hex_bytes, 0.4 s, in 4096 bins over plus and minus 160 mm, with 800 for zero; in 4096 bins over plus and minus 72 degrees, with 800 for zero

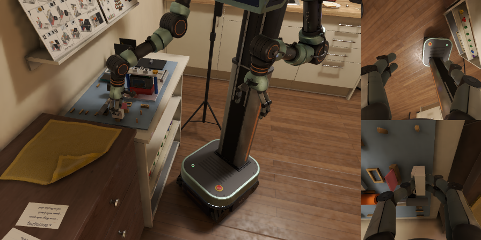R -274 721 943, -14 99 3, -19 0 -98, 14, tips 0 -17 145, 12 15 147, -12 14 146. L 278 567 780, 0 100 0, -65 0 76, 100, tips 0 60 146, 12 -58 147, -12 -58 147. Base. Camera 789, 2 63 77, 100 -2 0

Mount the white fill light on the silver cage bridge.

7E580A74B800800800FFF8008BF768800765791800774797800800800800800800342800800800800800800800800800800800800
